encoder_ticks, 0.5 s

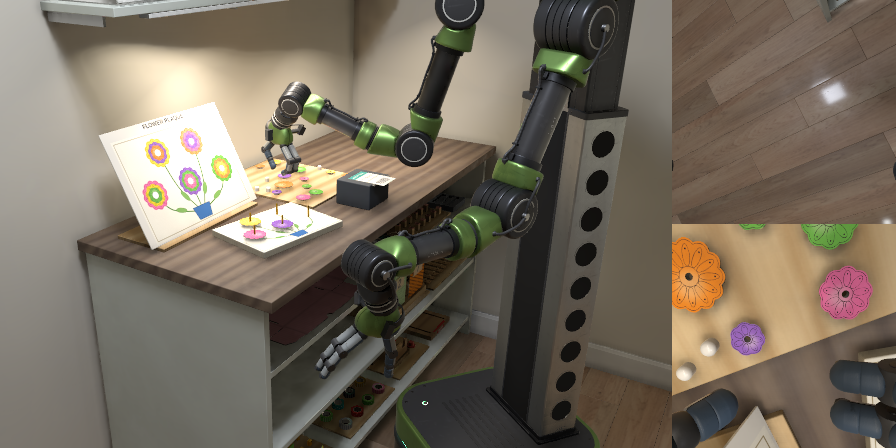R joints 30 8 106 -24 -81 -145, 470 -499 887, 0 0 -100, -36 93 0, 47, tips 0 -33 129, 12 32 130, -12 31 130. L joints 16 18 73 2 -114 -15, 565 326 765, 32 -11 -94, -95 -7 -31, 126, tips 0 75 145, 12 -74 147, -12 -74 147. Torso joints 628. Base. Camera 1011 1373 1538, -33 -86 -39, -94 35 1
2394,2141,3256,1777,1121,400,47,0,-33,129,12,32,130,-12,31,130,2228,2257,2882,2069,749,1879,126,0,75,145,12,-74,147,-12,-74,147,628,0,0,2048

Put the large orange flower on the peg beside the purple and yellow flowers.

2542,2157,3138,1891,1281,234,47,0,-32,129,12,31,130,-12,31,130,2228,2258,2881,2069,749,1880,126,0,75,145,12,-74,147,-12,-74,147,628,0,0,2048
